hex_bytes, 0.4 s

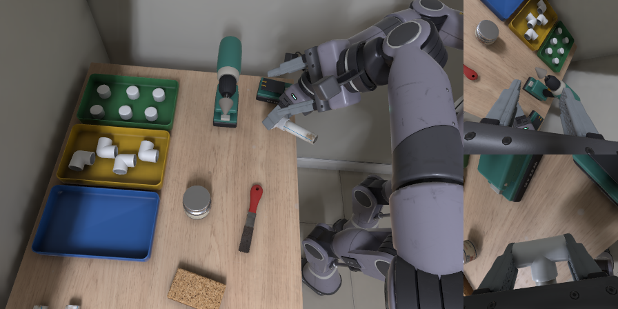R 155 693 469, -46 87 -14, 65 45 62, 64. L 111 436 354, -63 73 26, -28 -53 80, 56. Camera 757, 5 88 46, 100 -6 0

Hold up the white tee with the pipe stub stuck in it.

8167FB7F97DB80ABA96C36E07838A193373F676677
